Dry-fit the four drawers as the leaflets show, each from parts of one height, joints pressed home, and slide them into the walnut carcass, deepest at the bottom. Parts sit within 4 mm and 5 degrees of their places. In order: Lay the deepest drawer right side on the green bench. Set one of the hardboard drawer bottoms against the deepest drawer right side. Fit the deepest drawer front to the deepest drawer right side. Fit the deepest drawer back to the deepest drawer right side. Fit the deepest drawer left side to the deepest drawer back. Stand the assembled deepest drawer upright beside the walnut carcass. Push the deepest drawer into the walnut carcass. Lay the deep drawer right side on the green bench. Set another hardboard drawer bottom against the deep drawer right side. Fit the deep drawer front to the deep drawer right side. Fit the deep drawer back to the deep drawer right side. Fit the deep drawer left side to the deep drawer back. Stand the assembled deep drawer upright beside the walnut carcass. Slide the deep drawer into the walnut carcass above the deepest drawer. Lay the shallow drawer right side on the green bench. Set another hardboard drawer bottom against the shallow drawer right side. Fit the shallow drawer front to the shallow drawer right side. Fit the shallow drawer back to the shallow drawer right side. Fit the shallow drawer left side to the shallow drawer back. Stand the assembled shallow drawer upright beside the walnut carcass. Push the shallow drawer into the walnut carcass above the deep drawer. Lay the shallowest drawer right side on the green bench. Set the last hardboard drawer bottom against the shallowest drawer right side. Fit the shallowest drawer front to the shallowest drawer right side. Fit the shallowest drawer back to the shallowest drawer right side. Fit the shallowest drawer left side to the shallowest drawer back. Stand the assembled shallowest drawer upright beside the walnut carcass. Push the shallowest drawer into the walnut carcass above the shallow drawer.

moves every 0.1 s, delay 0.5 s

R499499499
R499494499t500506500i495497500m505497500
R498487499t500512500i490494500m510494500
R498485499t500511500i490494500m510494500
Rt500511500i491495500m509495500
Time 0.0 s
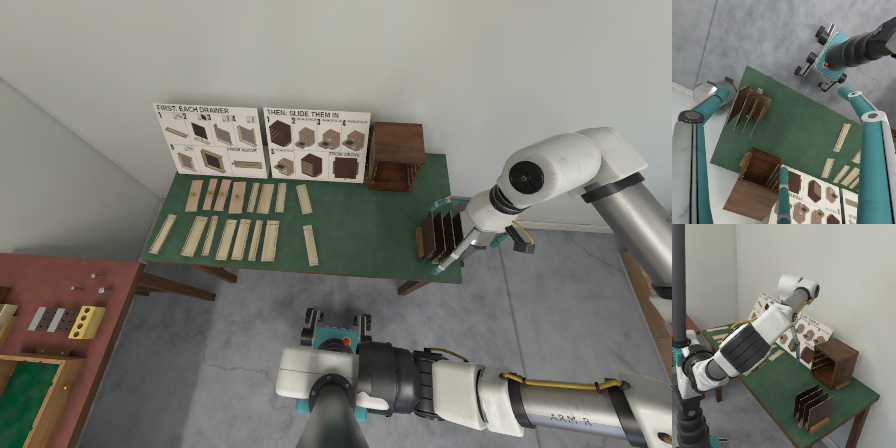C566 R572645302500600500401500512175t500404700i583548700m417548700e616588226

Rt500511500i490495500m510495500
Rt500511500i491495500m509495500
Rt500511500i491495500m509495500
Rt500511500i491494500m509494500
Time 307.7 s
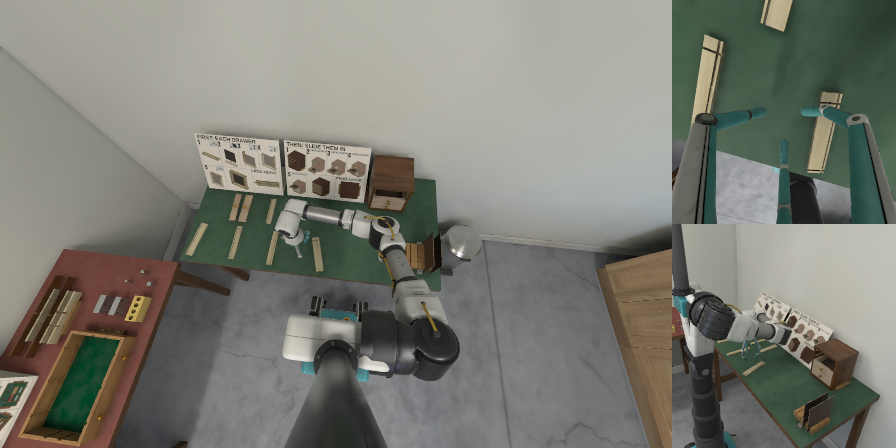C567 R452787343501600501597499474060t500464700i532518700m469519700e538699326

hold
hold
hold
R500500499
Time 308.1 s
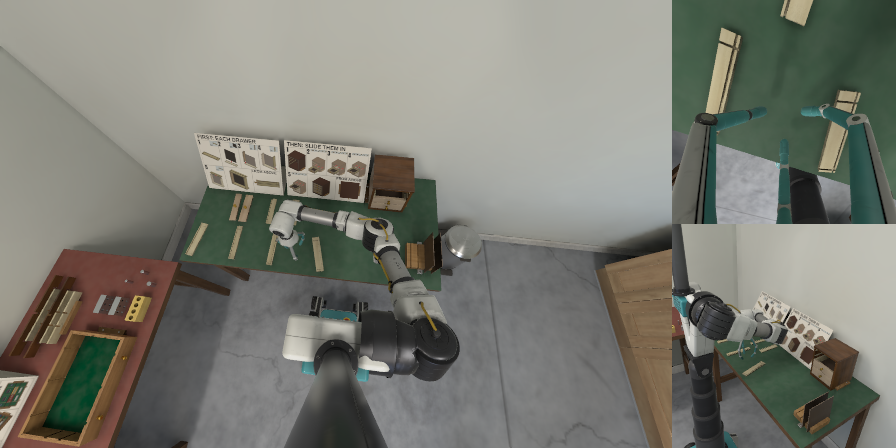C567 R450787342501600500597499475060t500464700i532518700m469519700e536700326

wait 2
B500502500
B500508500
B500516500
R497500500 B500525500
B500534500
B501542500
B501548500
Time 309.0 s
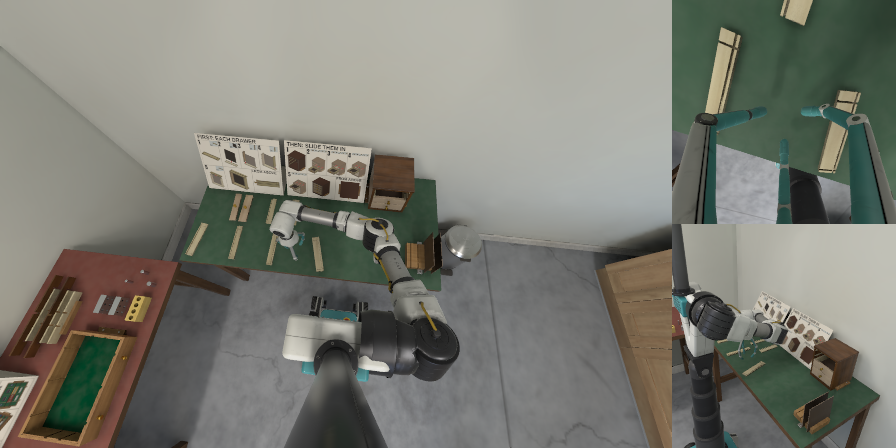C567 R449787342500600500597500475060t500464700i532518700m469519700e534700326

B501554500
B500559500
B500563500
B500566500
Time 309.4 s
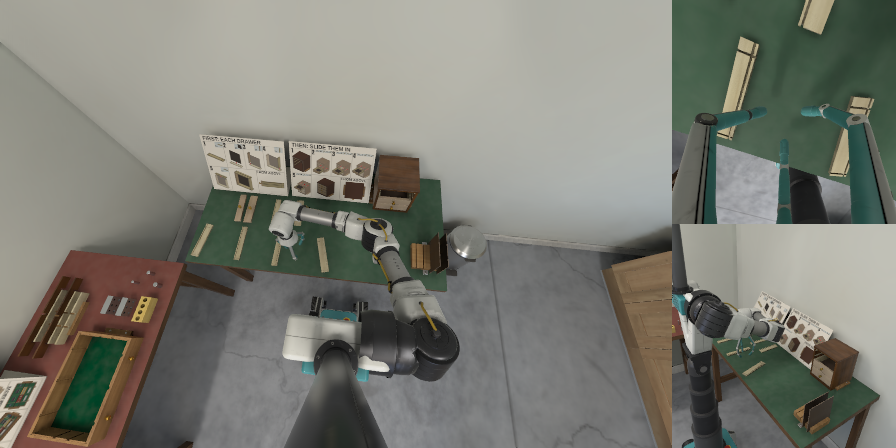C566 R446787342500600500597500475060t500464700i532518700m469519700e528700326

B501569500
B501571500
B501572500
B501571500
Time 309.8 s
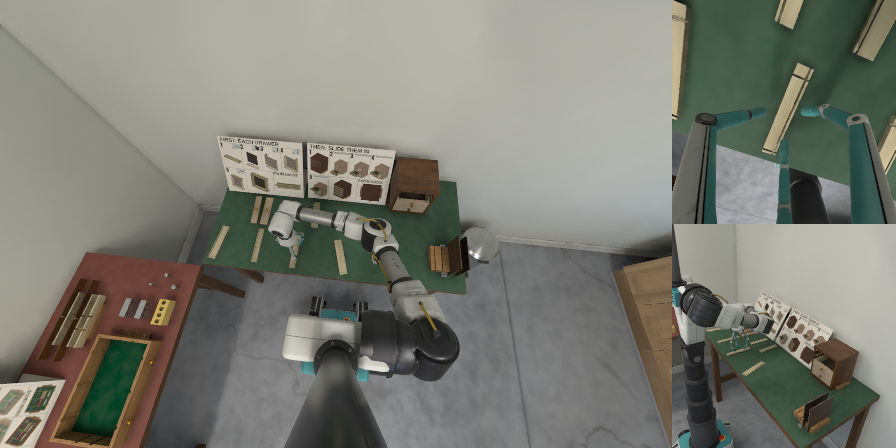C567 R447788342501600500597499475060t500464700i532518700m469519700e529700326

B501568500
B500565500
B500561500
B501556500
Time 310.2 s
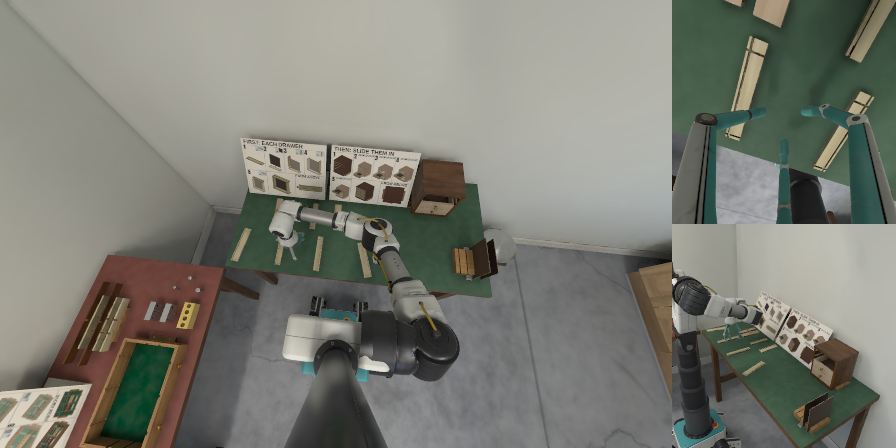C567 R448788342500600500597500475060t500464700i532518700m469519700e530700326

B501550500
B500544500
B500537500
B500529500
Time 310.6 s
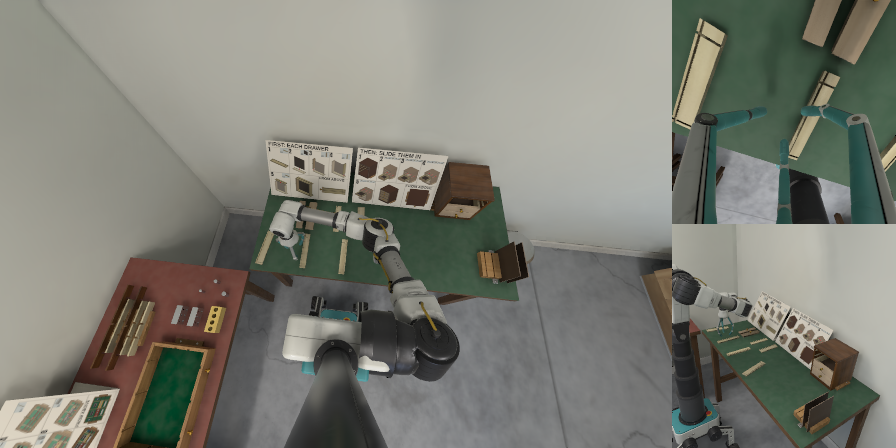C567 R450788342501600500597499475060t500464700i532518700m469519700e534700326

B500520500
B500511500
hold
hold
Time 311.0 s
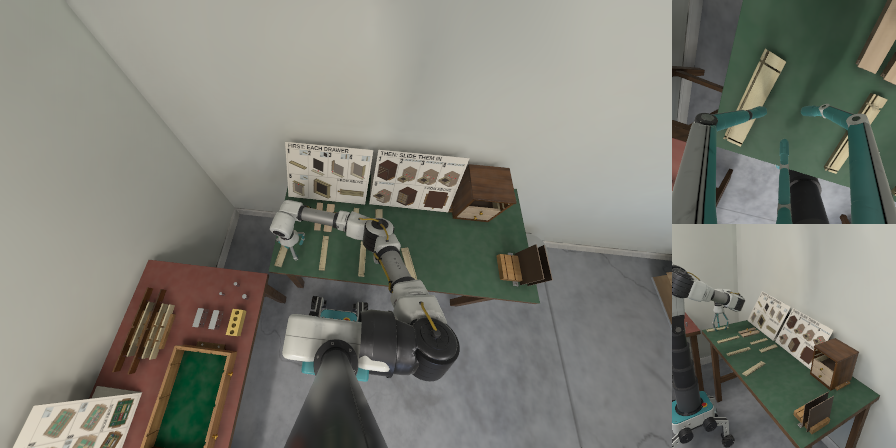C567 R451788341501600500597499475060t500464700i532518700m469519700e537700326

hold
hold
hold
R495508499
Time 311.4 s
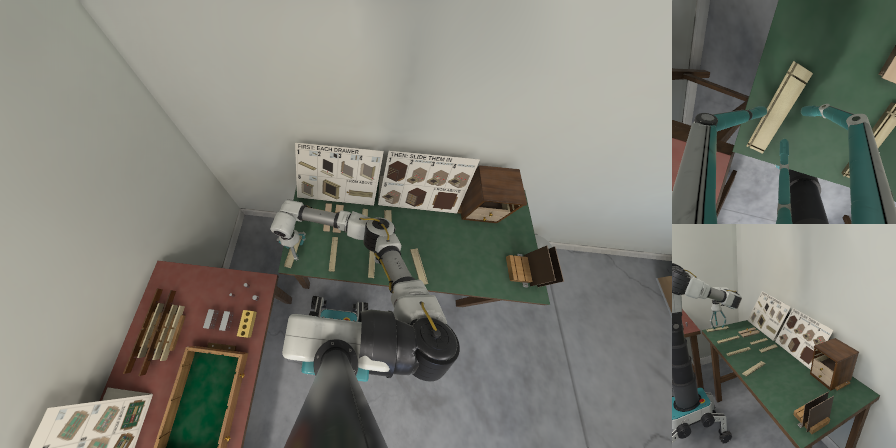C567 R452788341501600500597499475060t500464700i532518700m469519700e540700325

R493515500
R493520500
R495518500
R498512499
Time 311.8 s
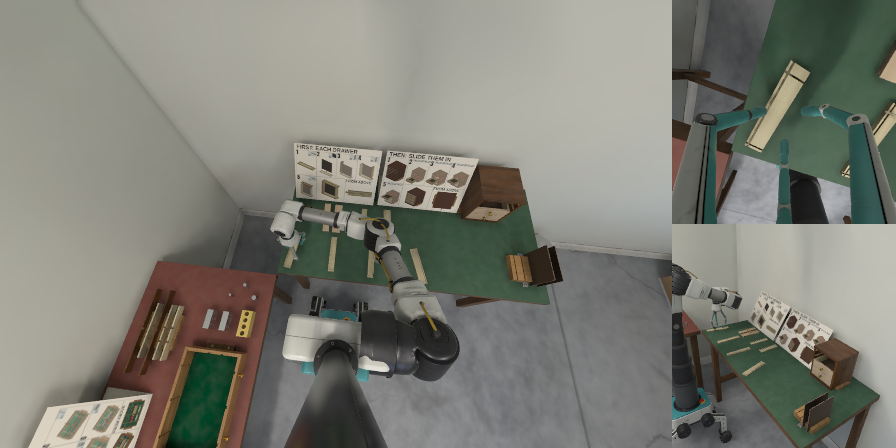C567 R450787342500600500597500475060t500464700i532518700m469519700e536700326

hold
R499501499
hold
hold
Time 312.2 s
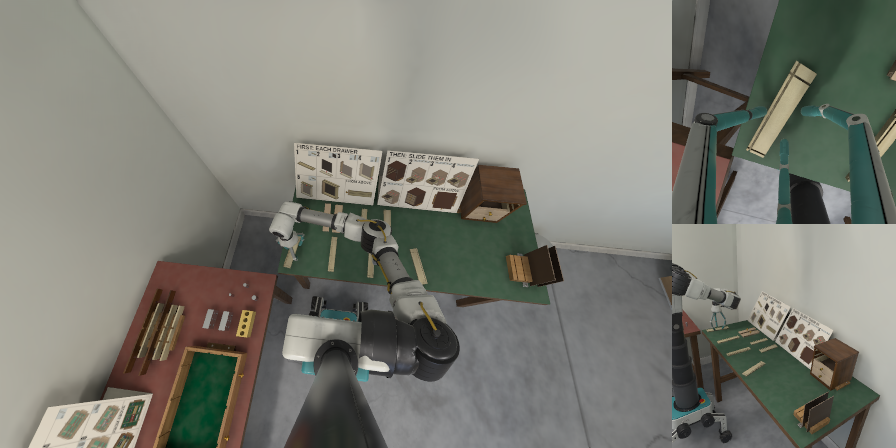C567 R448792342501600500597499475060t500464700i532518700m469519700e533702324

Rt500504500i497498500m503498500
Rt500506500i495497500m505497500
Rt500506500
Rt500506500i495497500m505497500
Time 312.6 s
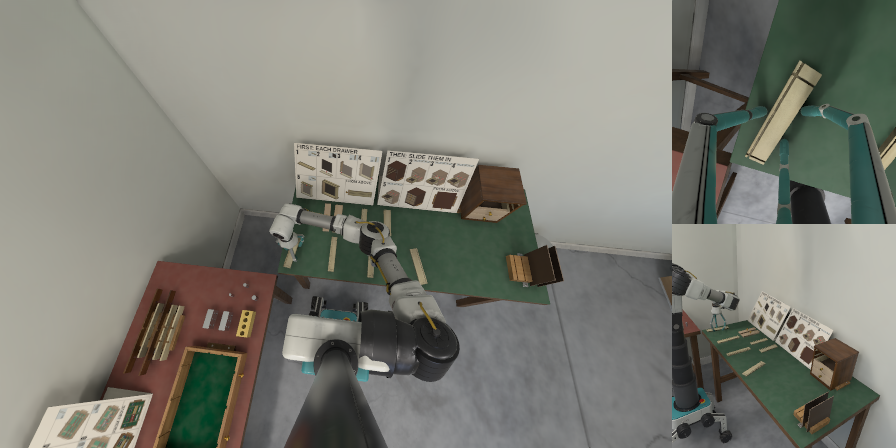C567 R448795342501600500597499475060t500464700i532518700m469519700e533703324

Rt500501500i499499500m505497500
Rm505496500
Rm505496499
Rm505496499
Rm505496499
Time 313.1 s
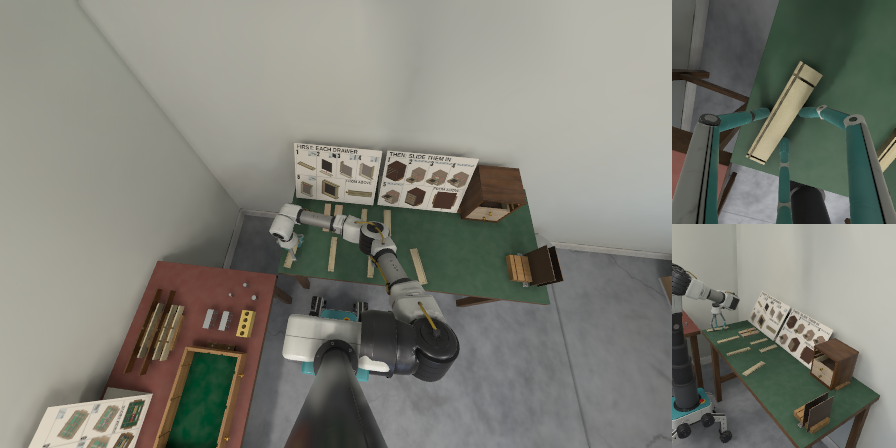C567 R448795342500600500597500475051t500469700i527516700m473517700e533703324

Rt500509498i491494498m508494498
Rt500516495i481489494m516489494
Rt500523493i476486491m522485491
R500498499t500523493i485486494m516484493
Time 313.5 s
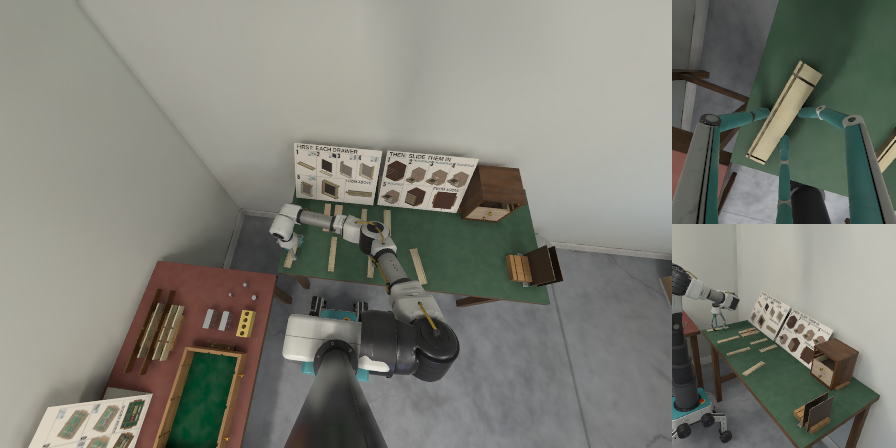C567 R448795342500600500597500475047t500469700i527516700m477515700e533703324

R499490499t500521494i491487496m511485495
R499481499i497487498m505485497
R499473499i497486498m503484497
R500471499
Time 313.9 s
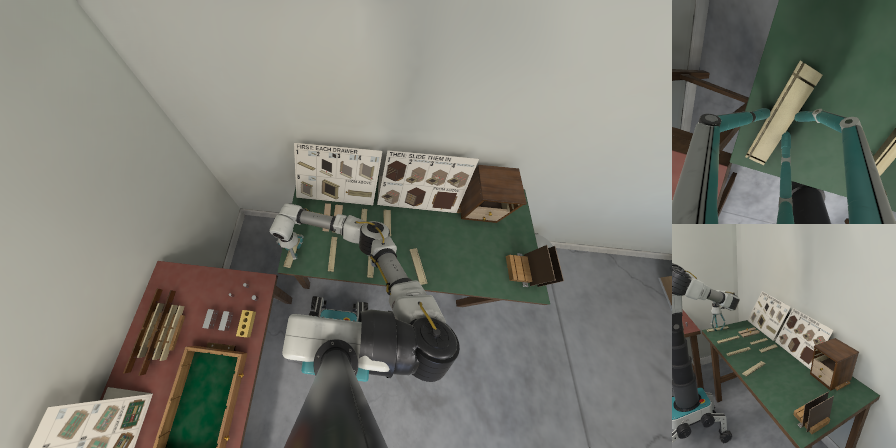C567 R448795342500600500597500475031t500470699i512514696m489514697e533703323

R500478499i497485497m502483497
hold
Ri498484496m502482496
hold
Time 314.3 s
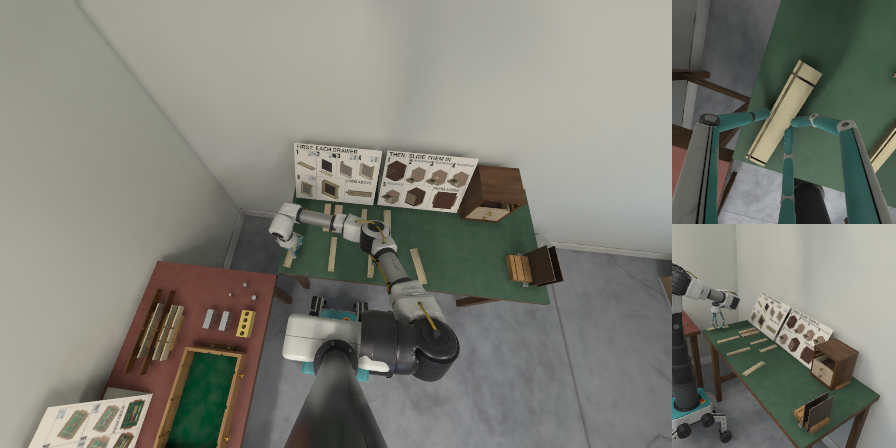C567 R448790342500600500597500475028t500470699i510513696m493513696e534701325

Ri499485497m501482496
hold
Ri501485498m500483497 B500497500
B500491500
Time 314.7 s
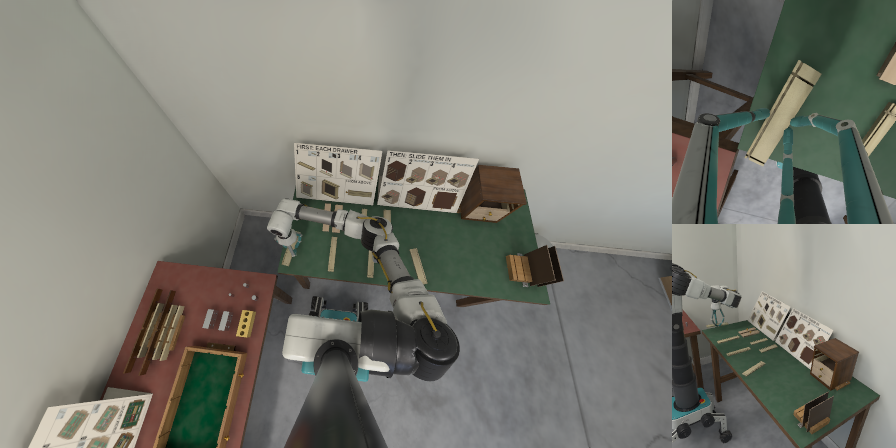C567 R448785342500600500597500475027t500469699i509512696m492512696e534698326

Rt500524494i501485498m499483497 B500482500
R503498499 B500472500
Ri502485498m498482498 B500462500
B499454500
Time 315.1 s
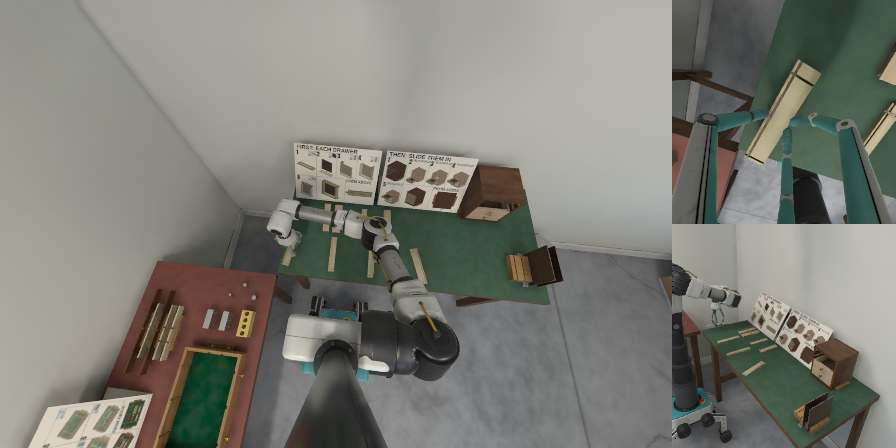C567 R448785342501600500597499475027t500468699i510511696m492511696e535698326

R504498498500500501500 B499448500
R502498498 B500443501
B500438501
B499434500
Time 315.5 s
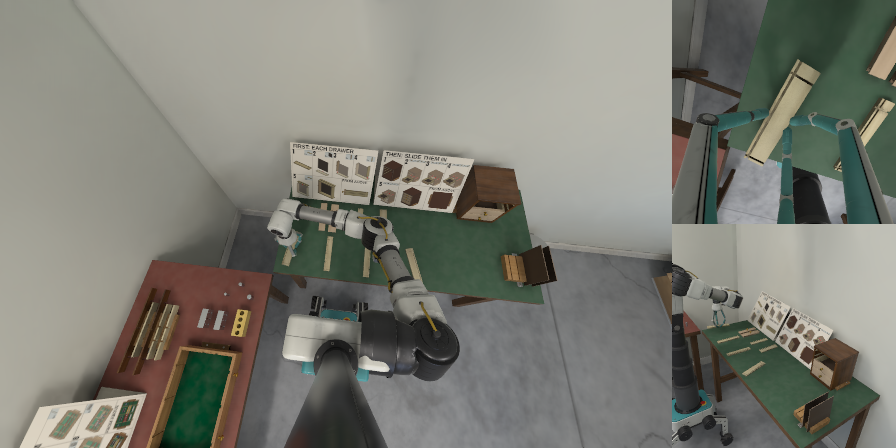C567 R451785342501600500597499475028t500468699i510511696m492511696e540698326

B499432500
B500430500
B500430500
B499432500
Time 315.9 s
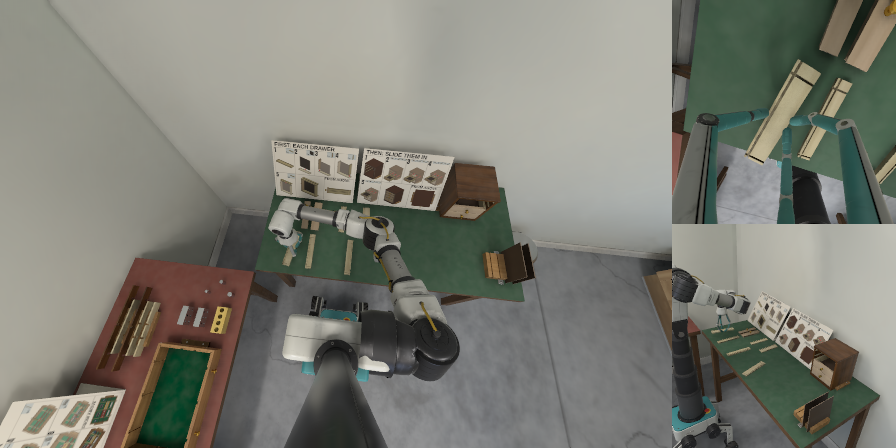C567 R450785342500600500597500475028t500468699i510510696m492511696e538698326

R500499499i503484498m498483497 B499436500
B500440500
B500446500
B500453500
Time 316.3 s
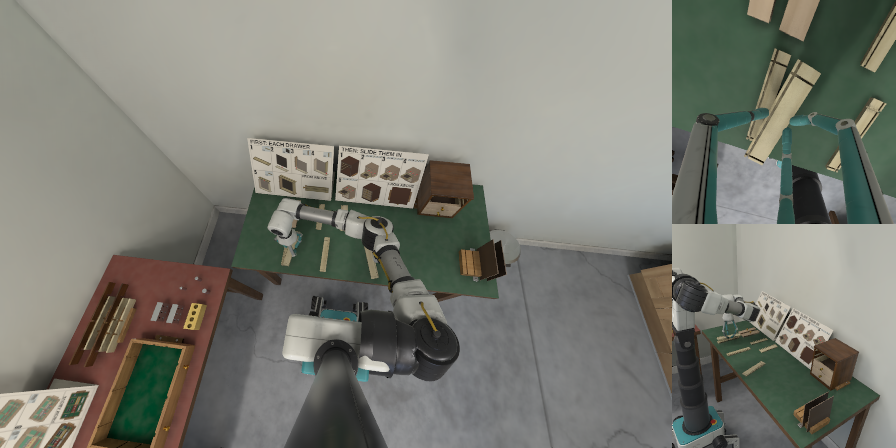C567 R449785342500600500597500475028t500468699i510510696m492510696e536698326

B500460500
B500468501
B499478501
B499487500
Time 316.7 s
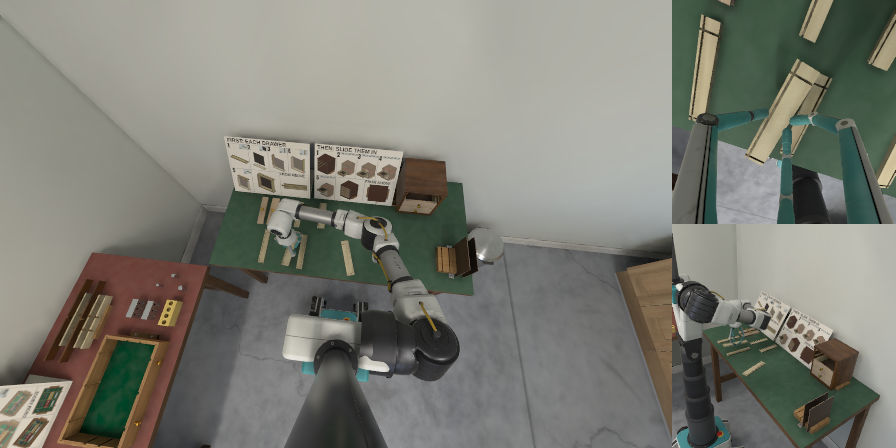C567 R447785342500600500597500475028t500467699i511510696m492510696e533698326

hold
hold
hold
hold
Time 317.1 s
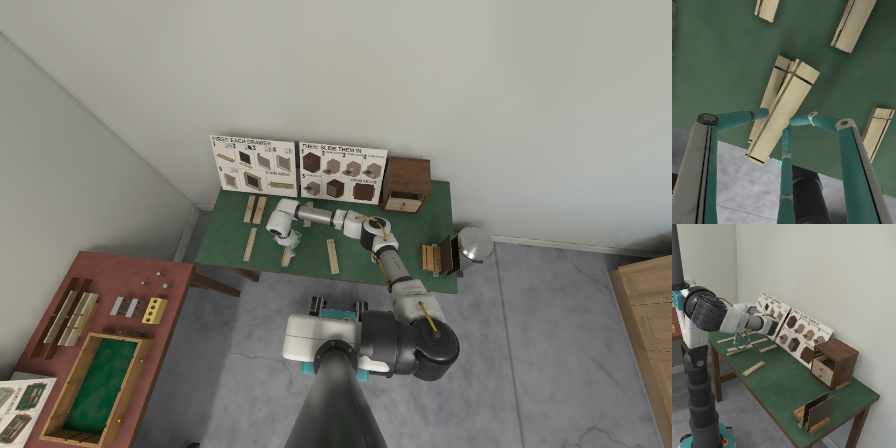C567 R445785342500600500597500475028t500467699i511510696m492510696e530698326

hold
hold
Rt500526493i502485498m497483498
hold
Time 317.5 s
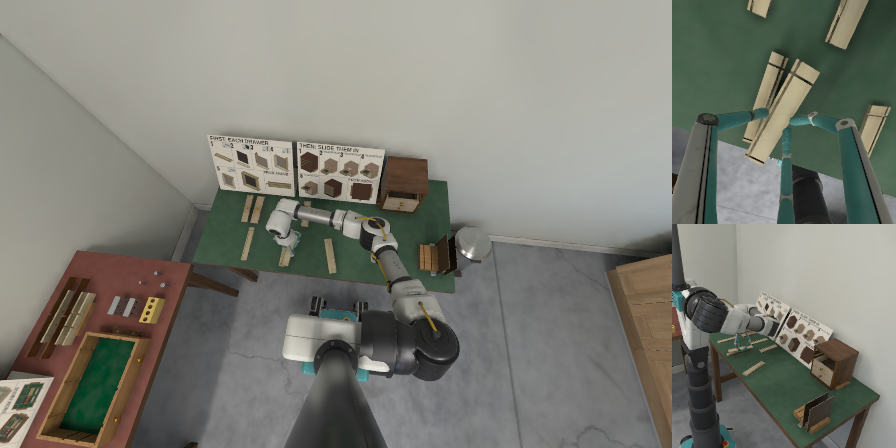C567 R446785342500600500597500475028t500467699i511510696m492510696e532698326

hold
R514498502500497500500
R531497506500494500500
R549495510500491500500
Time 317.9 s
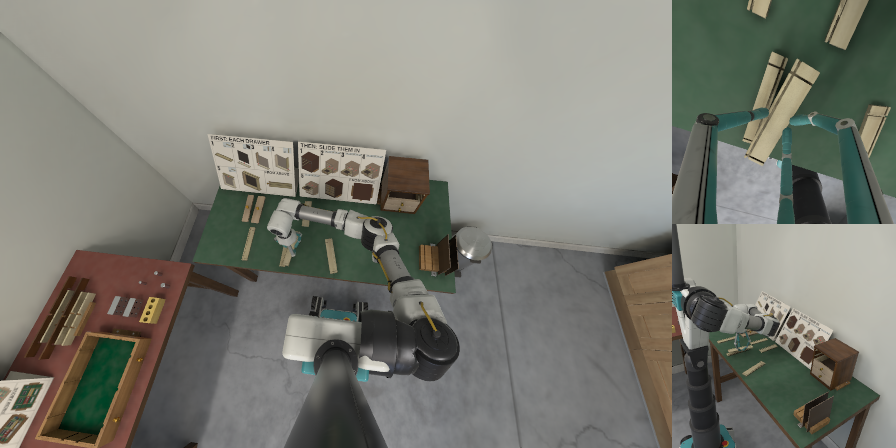C567 R448785342500600500597500475028t500467699i511510696m492510696e535698326

R560495512500489500500
R565495513500487500500
R567496514500487500500
R568497514499487500500
